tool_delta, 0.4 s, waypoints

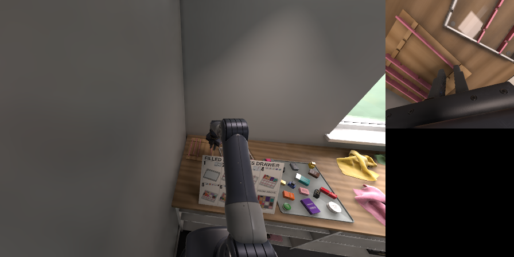R 152 735 651, 1 100 5, 76 3 -65, 18. Base. Camera 825, 0 64 77, 100 0 0

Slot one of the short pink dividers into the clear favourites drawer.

R452370502502503443501 B500500500
